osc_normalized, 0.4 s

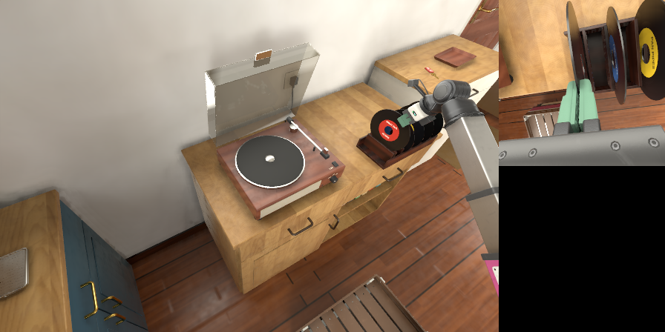R 751 -358 216, 42 0 -91, -1 -100 0, 1. Camera 401 499 828, 56 -31 -77, -49 -87 0

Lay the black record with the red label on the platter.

[0.083, 0.380, 0.399, 0.304, -0.103, -0.165, 0.99]
